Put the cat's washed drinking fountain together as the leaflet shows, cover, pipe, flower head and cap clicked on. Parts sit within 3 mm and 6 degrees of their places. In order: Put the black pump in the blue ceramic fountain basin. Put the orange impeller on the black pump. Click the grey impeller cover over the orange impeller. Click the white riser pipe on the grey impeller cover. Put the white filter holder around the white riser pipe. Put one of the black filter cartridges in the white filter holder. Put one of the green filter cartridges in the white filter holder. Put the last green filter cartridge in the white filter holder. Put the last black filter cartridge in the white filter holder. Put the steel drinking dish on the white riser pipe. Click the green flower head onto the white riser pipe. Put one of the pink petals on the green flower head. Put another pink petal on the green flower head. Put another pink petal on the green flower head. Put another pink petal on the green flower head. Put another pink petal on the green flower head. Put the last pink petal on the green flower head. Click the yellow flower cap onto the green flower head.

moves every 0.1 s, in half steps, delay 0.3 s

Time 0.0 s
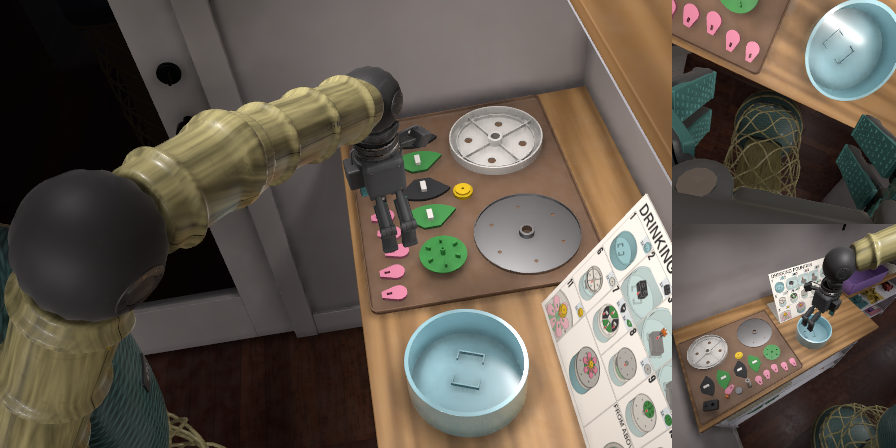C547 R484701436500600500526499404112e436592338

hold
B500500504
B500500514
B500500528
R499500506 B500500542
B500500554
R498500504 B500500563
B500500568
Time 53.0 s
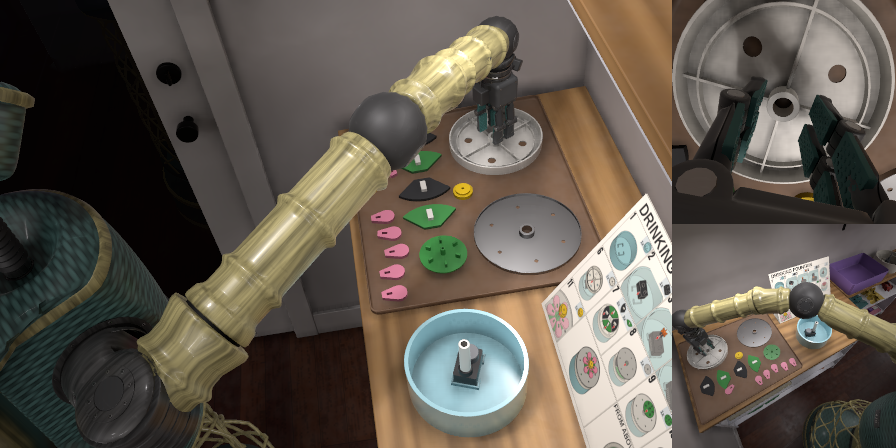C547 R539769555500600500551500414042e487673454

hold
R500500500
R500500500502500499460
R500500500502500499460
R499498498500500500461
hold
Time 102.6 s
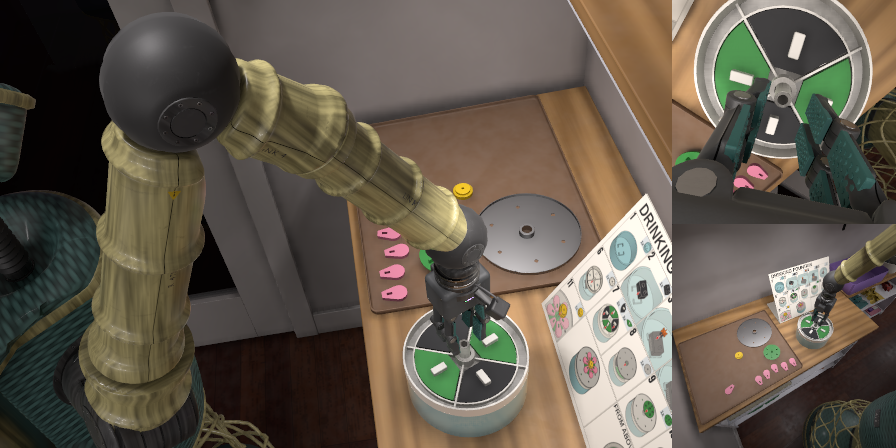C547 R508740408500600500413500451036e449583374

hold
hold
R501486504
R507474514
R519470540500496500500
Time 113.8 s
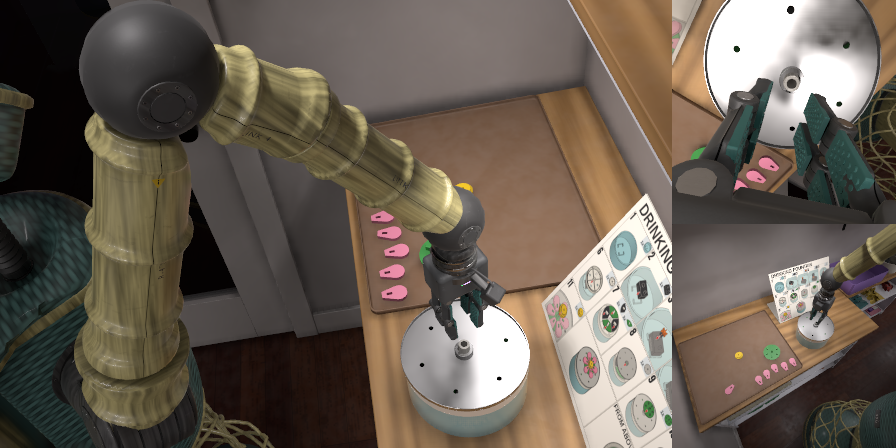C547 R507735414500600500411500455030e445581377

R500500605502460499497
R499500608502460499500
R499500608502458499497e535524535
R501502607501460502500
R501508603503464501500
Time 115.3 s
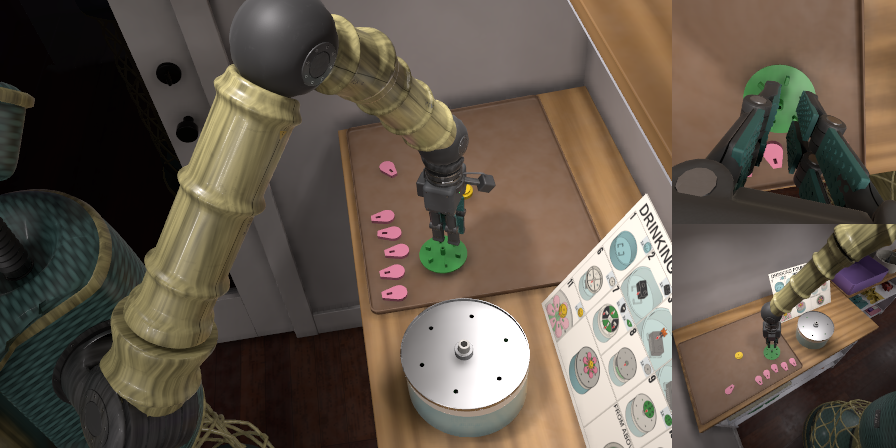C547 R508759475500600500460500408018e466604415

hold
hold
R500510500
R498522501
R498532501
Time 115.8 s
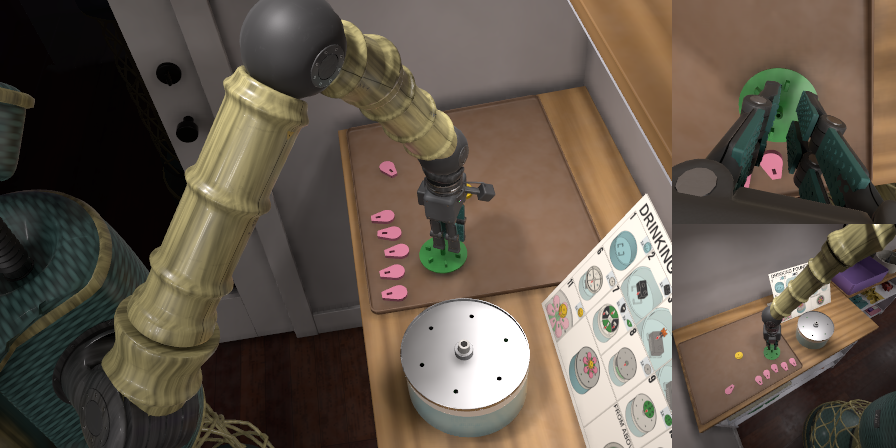C547 R508762475501600500460500409018e468606417

R498538501499500503500
R498534501
R499524503
R498512501
hold
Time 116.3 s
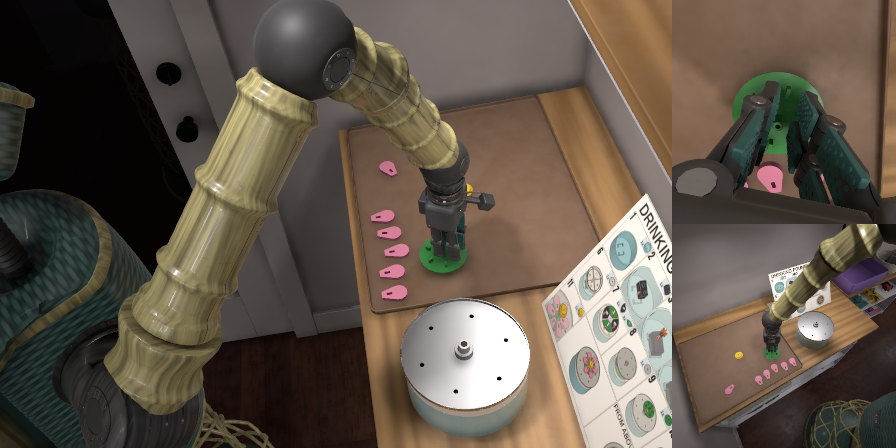C547 R507770475499600500460500409018e470610420

hold
R500500500500500500482
hold
hold
R500498500
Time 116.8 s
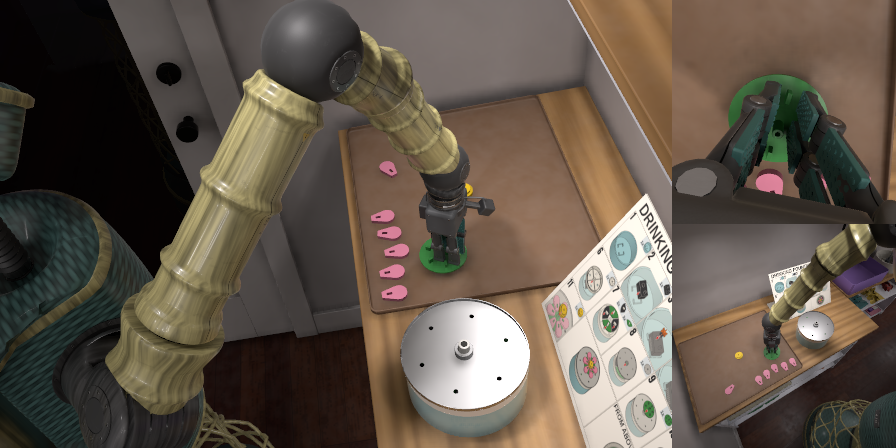C547 R507772475499600500460500409018e472612422

hold
hold
hold
R500486500
R500468500
R498438501
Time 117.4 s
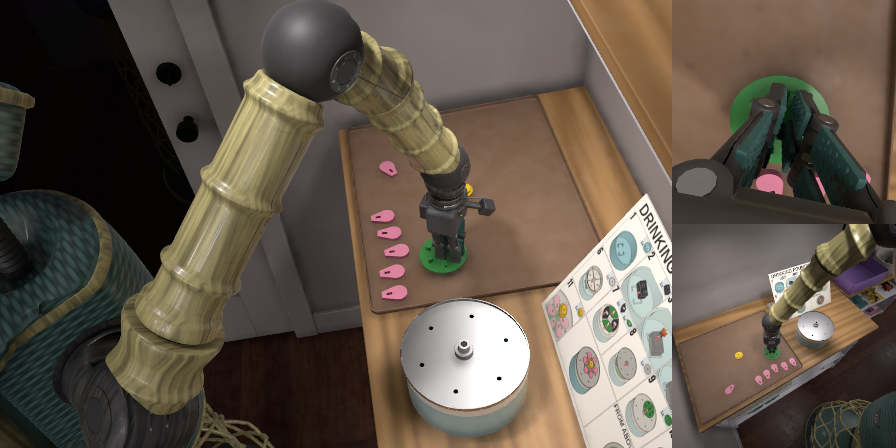C547 R507772475499600500460500409008e472612422

R497414499
R498398497e463446448
R499398491499502498500e463446443
R502408470499504498500e460448443
R501424444498506497500e454450444
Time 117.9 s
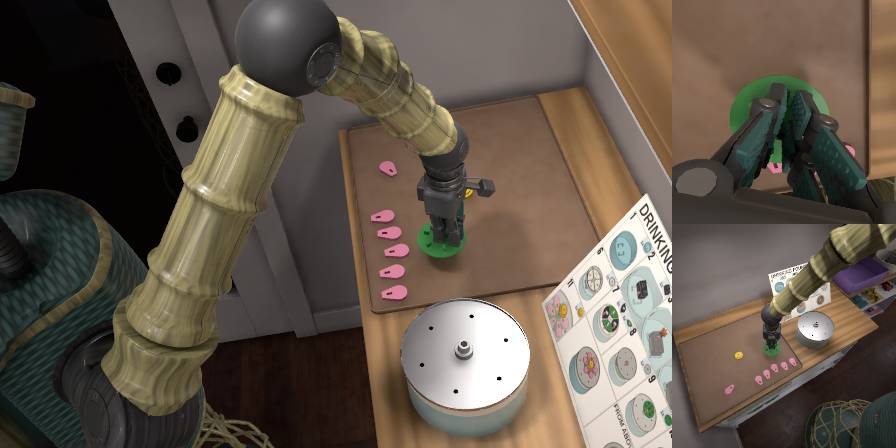C547 R507757475500600500460500408008e467605416

R501450418494510492500e445454457
R500476402491516487500e438462479
R501494396490518485500
R503500395487520484500
R502500394487522484500
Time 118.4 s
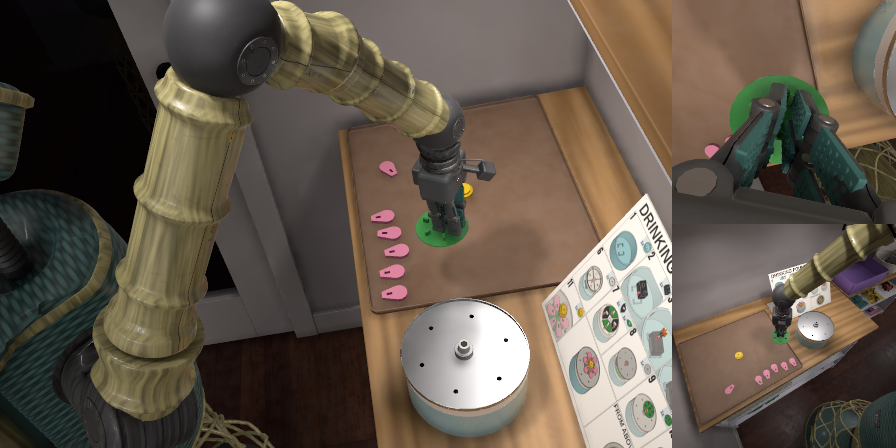C547 R508737460505600498454500411008e454591401

R501500392486522483500
R501500392486520486500
R502500394486518486500e452496532
R503504400487518487500e462500533
R501506411489514491500
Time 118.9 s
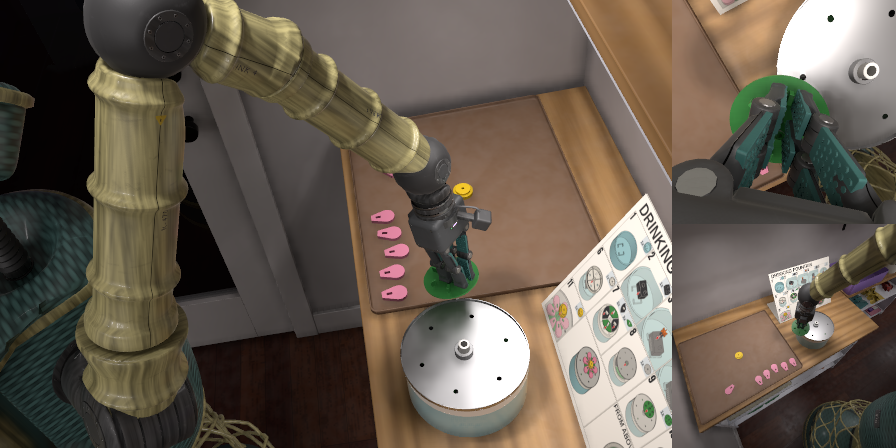C547 R508737431517597486438500422008e437584403

R500508438492508496500
R502510463
R501508483
R499504496499500498500
hold
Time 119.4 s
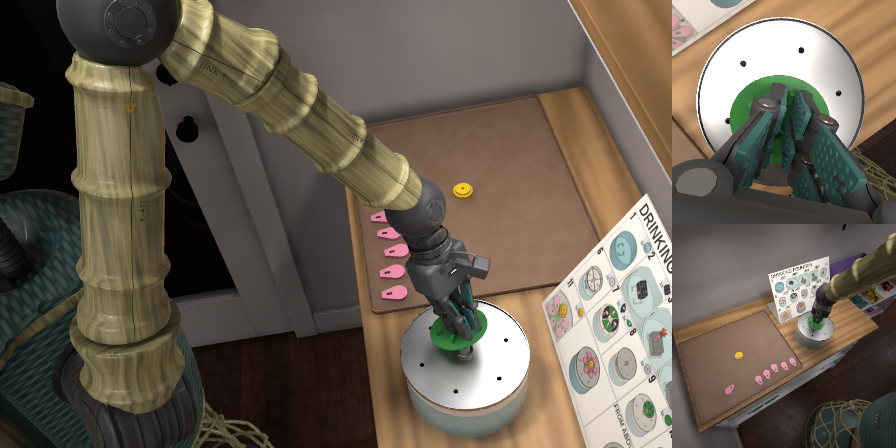C547 R508738409523594476429499430008e429584409

hold
hold
hold
hold
R500504500
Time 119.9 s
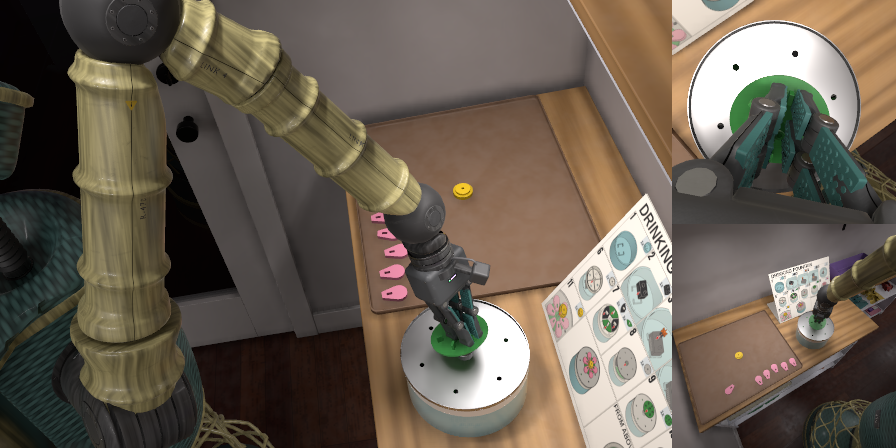C547 R508739408523594475429499430008e429585410

R500510500501498497500
R500510500
R499506498
R499504498
hold
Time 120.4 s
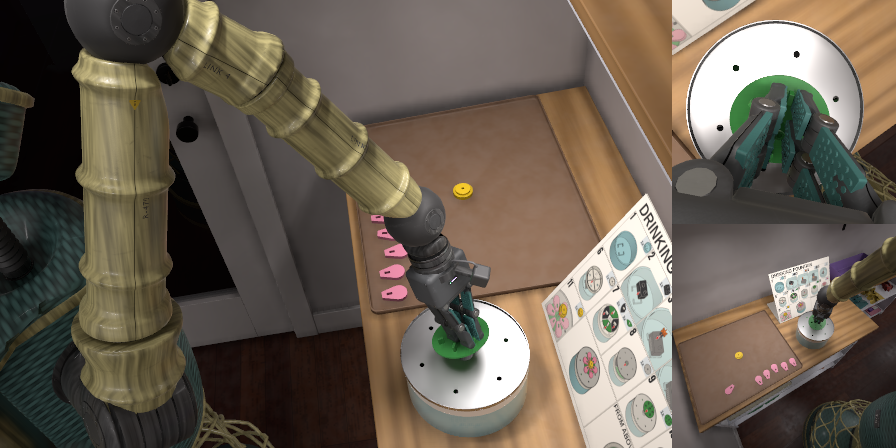C547 R508740408524594476429500429008e429585411

R502502499
R502500499
R502500499
R503500498
R502500496503500501500
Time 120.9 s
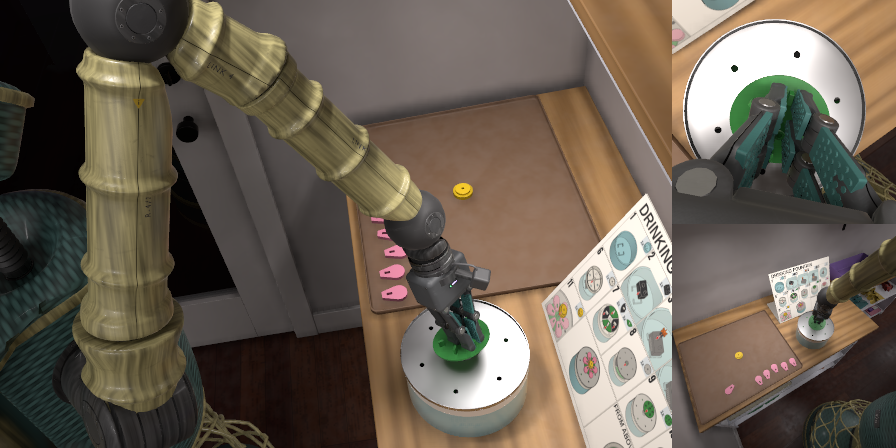C547 R509741407524594476429500429008e430586412

R502500496505500504500
R502502496507500507500
R505502497512500511500
R505504497515500516500
R504504495518500520500
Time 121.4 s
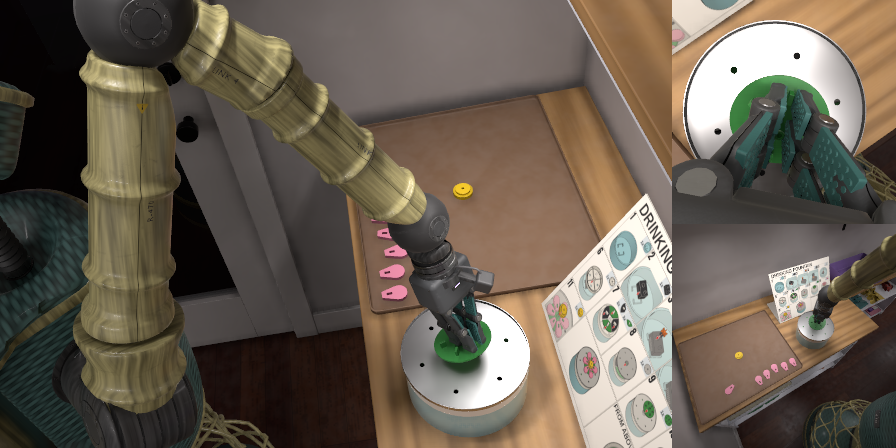C547 R509741407522595478429500429008e432585409

R506504494519500518500
R504504495519500518500
R503504498515500516500
R502504499511500509500e536512428
R500502500506500506500
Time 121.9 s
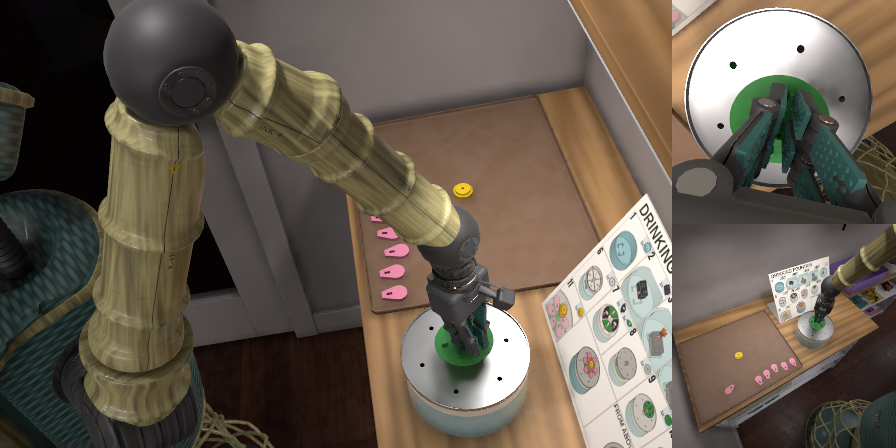C547 R511742405507600493429500429008e447583383

hold
hold
hold
R500506500
R500514500
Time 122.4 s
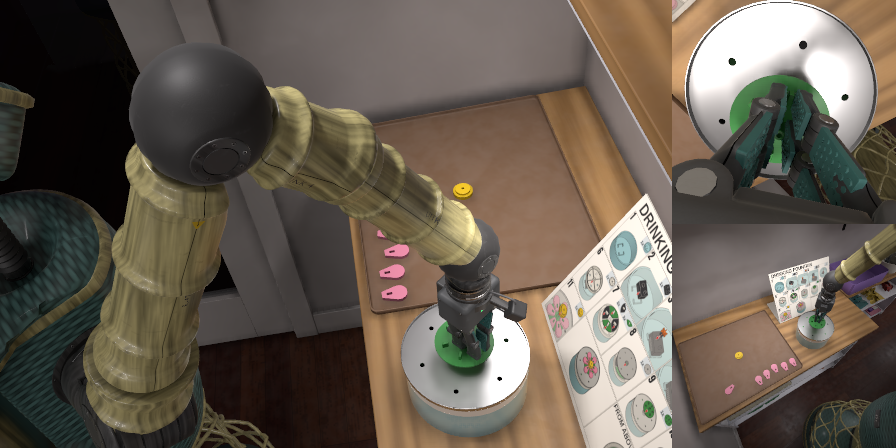C547 R511743405500600501429500429008e456585366

R500520500
R500522500
R500522500
R500528500
R500530500
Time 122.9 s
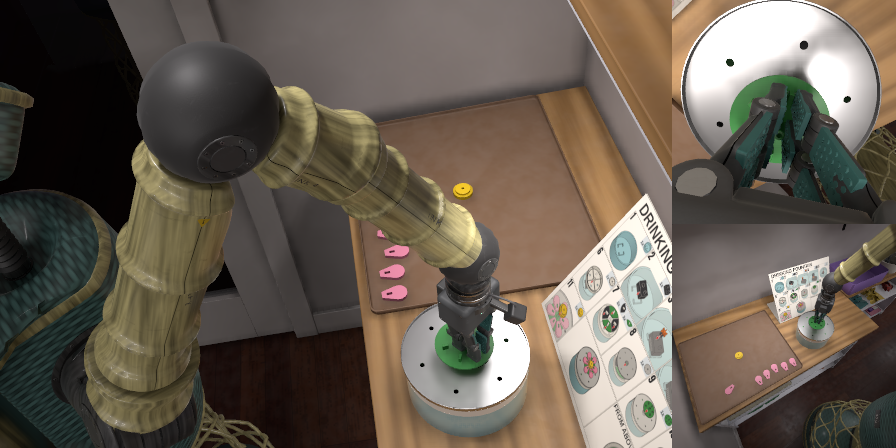C547 R511745405500600501429500429008e458586367

hold
hold
R500522500
R500514500
R500508500
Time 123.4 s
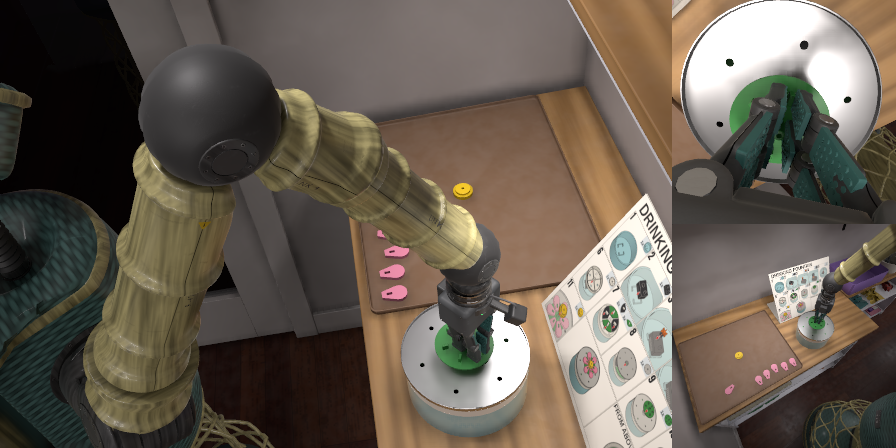C547 R511745405499600501429501429008e459587366

R500502500499500498510
R498500501
hold
hold
R500498500
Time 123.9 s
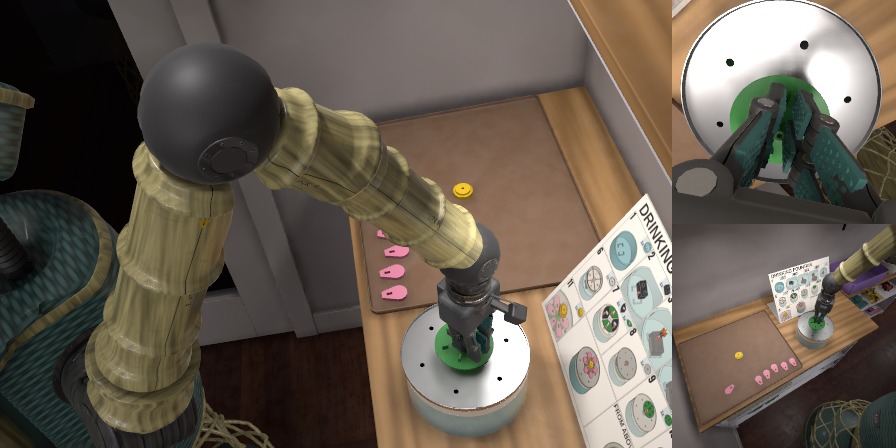C547 R511745405500600501429501429016e458586366

R500486500
R498468504
R492444520499498498500
R486430540499496498504
R479444569500488500500e466486506
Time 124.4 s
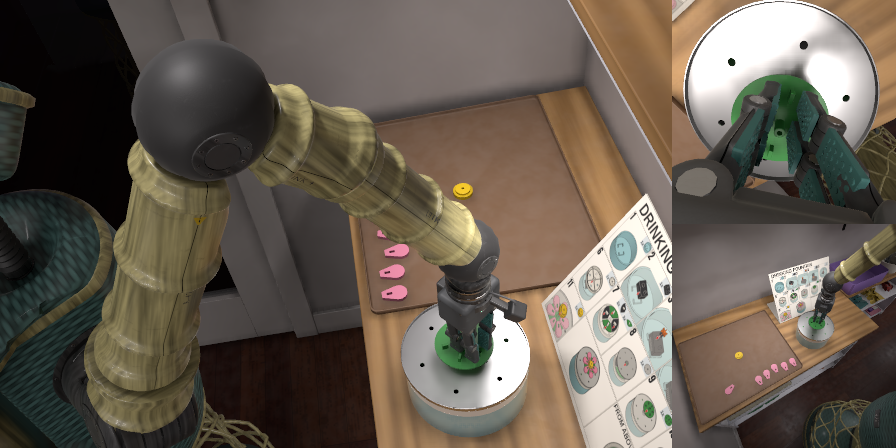C547 R511743405500600501429500429018e456586367

R473468594499480503506e489496524
R471490605499476503500e503504541
R469500609500474500500e510508548
R466500609502470499500
R466500609501468502505
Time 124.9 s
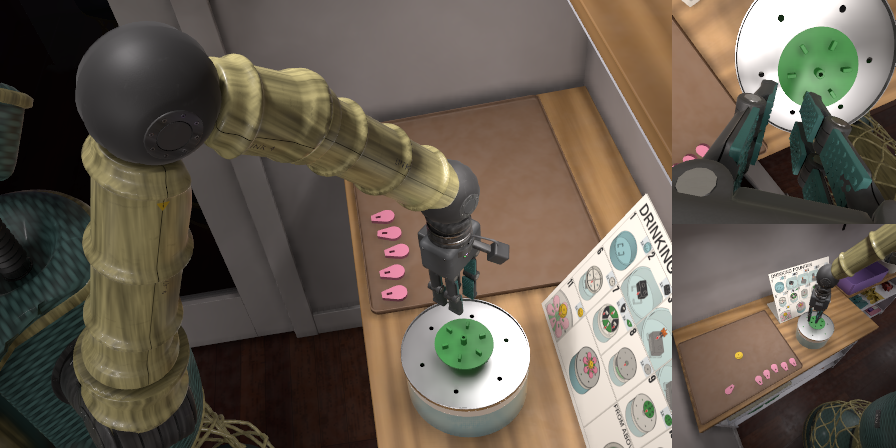C547 R506730422500600500437500422025e446581369

R468502607501468502500
R471504608503468501500
R468502607503466501500e520518549
R465500607501466502504e521520551
R468502607500468500500e518522553
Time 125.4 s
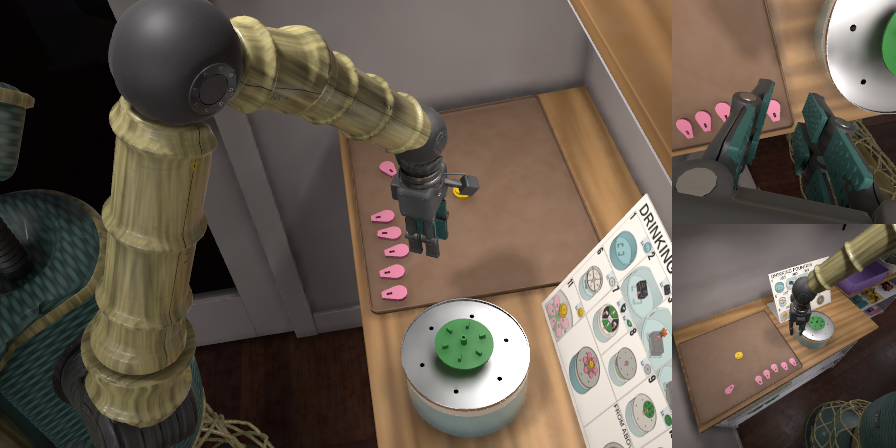C547 R498730451500600499462500408029e448584384

R469502609502468499500
R467502610503470501500
R468502607501472502505
R468512605501474502500
R470524596503478501500e515536567
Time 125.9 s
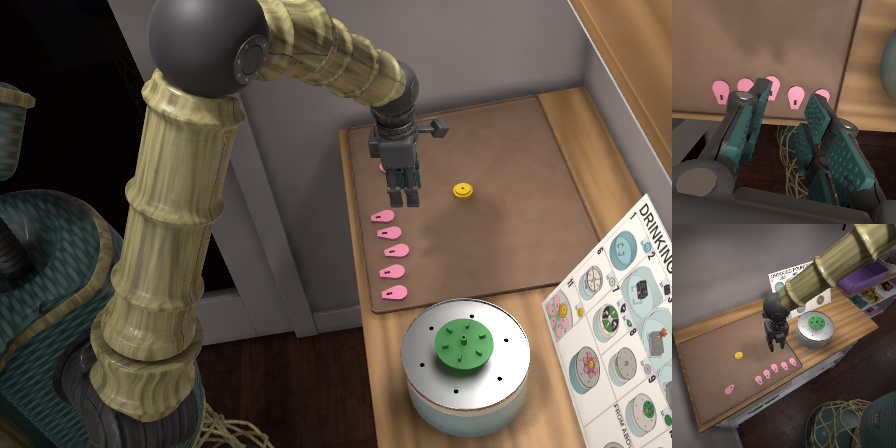C547 R489730480501600499491499400034e452589399

R477546575502486499500e516538564
R485566550e515540562
R493582526503498501500e516542557
R498588508e518540548
R500592500e518542546
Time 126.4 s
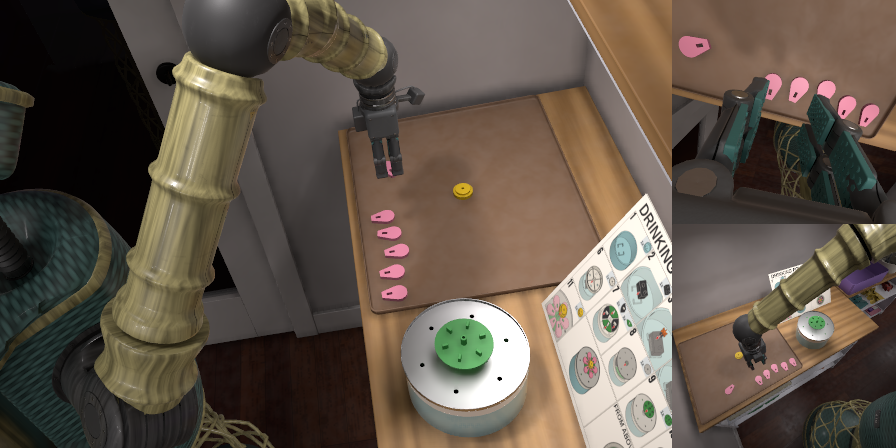C547 R482737505501600499510499401039e454598417

R499586498e519542543
R500566500
R500542500
R499520498
hold
